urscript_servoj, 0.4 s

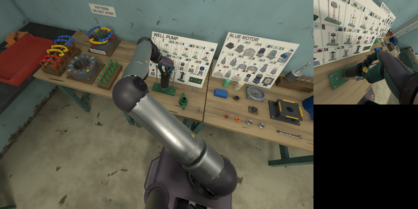R joints -70 64 -58 69 14 69 79, 555 285 171, -10 -6 -99, 59 -81 -1, 14, tips 11 31 124, 23 58 125, 7 63 125, -10 43 56, -22 42 51. Torso joints 671. Base. Head 17 61. Camera 5 177 777, 46 14 -88, 29 -96 0
servoj([-1.2144, 1.1136, -1.0126, 1.1984, 0.2416, 1.2047, 1.3710])
rq_move(217)
set_thumb([0.011, 0.031, 0.124])
set_index([0.023, 0.058, 0.125])
set_middle([0.007, 0.063, 0.125])
set_ring([-0.010, 0.043, 0.056])
set_little([-0.022, 0.042, 0.051])
set_torso([0.671])
set_base([0.000, 0.000, 0.0000])
set_head([0.2905, 1.0663])

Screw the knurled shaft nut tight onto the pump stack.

servoj([-0.9876, 1.2581, -1.0086, 0.7938, 0.4032, 1.7865, 1.9044])
rq_move(255)
set_thumb([0.021, 0.063, 0.110])
set_index([0.021, 0.045, 0.119])
set_middle([0.005, 0.046, 0.117])
set_ring([-0.011, 0.042, 0.056])
set_base([0.000, 0.000, -0.0007])
